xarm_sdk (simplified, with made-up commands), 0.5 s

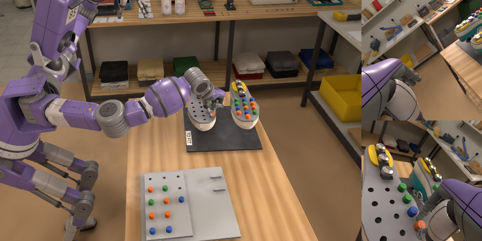R 704 -174 159, 3 3 -100, 74 67 4, 2, tips 7 34 123, 18 57 125, 6 45 64, -10 43 57. L 420 331 359, 0 0 -100, -100 0 0, 96, tips 15 12 123, 21 -106 124, 4 -106 125, -13 -107 122. Base. Camera 494 -1205 911, 7 79 -60, 100 -10 -1
right.set_servo_cartesian([704.0, -173.9, 158.6, 177.4, 0.1, 132.2])
right.set_gripper_position(20)
right.move_thumb(7.5, 33.5, 122.9)
right.move_index(18.3, 56.7, 124.8)
right.move_middle(6.4, 44.7, 64.1)
right.move_ring(-10.0, 42.6, 56.8)
left.set_servo_cartesian([419.5, 331.0, 358.7, -179.9, -0.1, -90.0])
left.set_gripper_position(850)
left.move_thumb(15.1, 12.0, 123.1)
left.move_index(21.1, -105.7, 124.2)
left.move_middle(4.0, -106.2, 125.3)
left.move_ring(-12.5, -106.9, 121.5)
base.move(0.0, 0.0, 0.0)

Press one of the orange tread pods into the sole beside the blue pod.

right.set_servo_cartesian([705.4, -176.8, 135.9, 178.0, -0.1, 131.7])
right.set_gripper_position(0)
right.move_thumb(19.1, 70.5, 103.9)
right.move_index(24.2, 20.7, 102.9)
right.move_middle(6.4, 44.7, 62.9)
right.move_ring(-10.0, 43.6, 55.8)
left.set_servo_cartesian([421.5, 330.4, 358.0, -180.0, 0.0, -90.0])
base.move(0.1, 0.1, 0.0)
